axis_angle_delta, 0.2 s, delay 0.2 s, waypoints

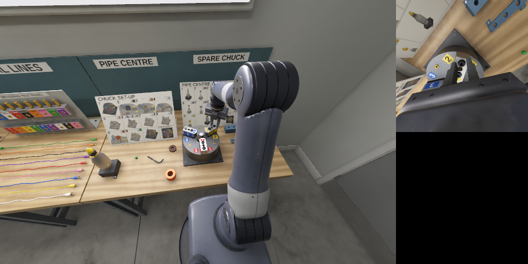R 520 6 153, -1 0 -100, -45 -89 0, 24. Base. Head -5 50. Camera 18 147 699, 64 -6 -77, -9 -100 0

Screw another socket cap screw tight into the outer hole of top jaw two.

position: 0.1 0.0 0.0; rotation: 0.01 0.00 1.00 54.0; gripper: 2.4
base: 0.0 0.0 0.0
head: -0.5 -0.4
